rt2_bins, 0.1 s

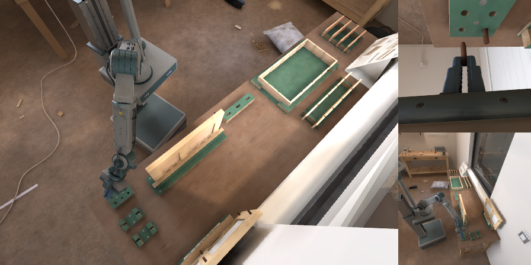R 415 -580 74, -2 -71 -71, 100 -4 0, 7. Base. Camera 755 -457 1041, -19 34 -92, 81 59 5

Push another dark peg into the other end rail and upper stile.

0 128 128 128 128 128 128 254 128 128 128
